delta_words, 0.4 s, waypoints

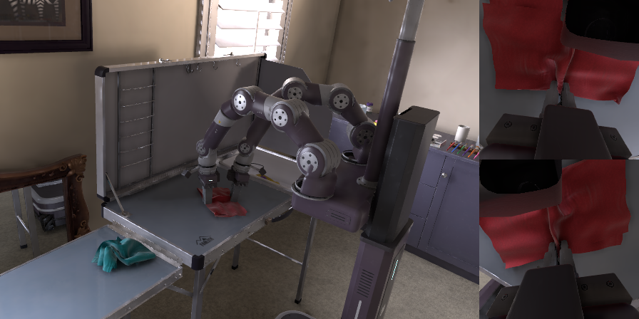R 60 776 1507, -13 99 -5, -32 0 95, 9. L -42 777 1471, 8 100 3, 36 0 -93, 9. Base. Camera 1580, 4 37 93, 99 -11 0

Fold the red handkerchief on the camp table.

R up 3 away 1 tipaway 0 close 3 L right 1 up 3 tipaway 0 close 4 B500500500
